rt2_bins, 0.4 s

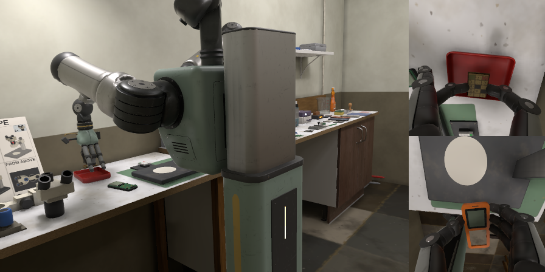R 330 -131 89, -1 -1 -100, 22 -97 1, 43, tips 0 -31 145, 23 30 147, 0 29 147, -23 29 147. L 642 115 51, -6 1 -100, 99 -12 -6, 27, tips 0 25 129, 23 -89 140, 0 -20 131, -23 -89 140. Base. Camera -578 661 372, 70 -69 -17, -70 -71 -4

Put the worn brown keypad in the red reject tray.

0 128 128 128 128 128 128 200 128 128 128 128 128 128 128 128 128 128 128 128 126 124 119 128 128 128 230 128 128 128 128 128 128 128 128 128 128 128 128 128 128 128
